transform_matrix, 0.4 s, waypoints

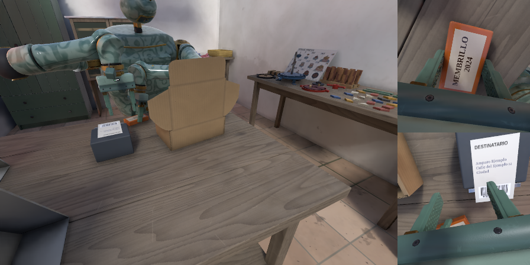R 481 -205 132, 9 -1 -100, -4 -100 1, 68. L 327 -129 26, 4 -25 -97, -98 -18 0, 58. Base. Camera 1139 -308 365, -73 48 -48, 55 83 -1
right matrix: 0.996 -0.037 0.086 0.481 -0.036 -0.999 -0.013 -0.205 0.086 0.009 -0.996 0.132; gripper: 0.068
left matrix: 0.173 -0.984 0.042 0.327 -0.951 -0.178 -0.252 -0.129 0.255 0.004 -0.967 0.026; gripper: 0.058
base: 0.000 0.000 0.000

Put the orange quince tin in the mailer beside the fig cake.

right matrix: 0.996 -0.037 0.086 0.481 -0.036 -0.999 -0.013 -0.205 0.086 0.010 -0.996 0.133
left matrix: 0.320 -0.944 0.082 0.347 -0.912 -0.331 -0.243 -0.109 0.256 0.003 -0.967 0.080; gripper: 0.052
